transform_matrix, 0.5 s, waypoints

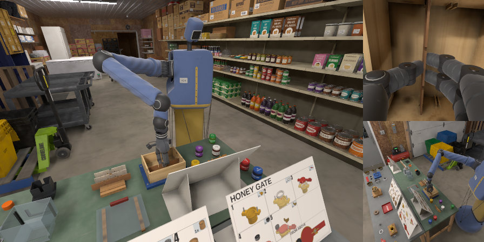R 790 -166 857, -1 -1 -100, -89 -45 2, 0, tips 0 -9 176, 15 10 177, -15 10 177. Base. Camera 1524 -39 1485, -90 -3 -44, -2 100 -2
matrix: 0.446 -0.895 -0.014 0.790 -0.895 -0.446 -0.012 -0.166 0.004 0.018 -1.000 0.857; gripper: 0.000; thumb: 0.000 -0.009 0.176; index: 0.015 0.010 0.177; middle: -0.015 0.010 0.177
base: 0.000 0.000 0.000

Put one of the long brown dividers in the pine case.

matrix: 0.445 -0.895 0.011 0.790 -0.895 -0.445 -0.003 -0.167 0.007 -0.008 -1.000 0.845; thumb: 0.000 0.012 0.164; index: 0.015 -0.007 0.169; middle: -0.015 -0.007 0.169
